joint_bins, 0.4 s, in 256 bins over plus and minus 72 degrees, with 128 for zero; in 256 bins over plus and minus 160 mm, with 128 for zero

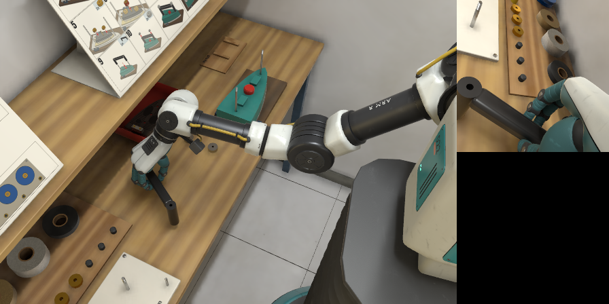R joints 38 -3 58 26 -72 -52, 600 -119 99, 0 0 -100, 63 77 0, 19, tips 15 30 124, 24 64 125, 6 64 125, -10 41 57, -21 41 51. Torso joints 457. Base. Camera 248 432 1035, 17 -59 -79, -96 -29 1

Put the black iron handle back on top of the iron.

113 136 159 129 120 147 10 128 128 128 128 128 128 128 128 128 128 128 128 128 128 128 128 128 128 128
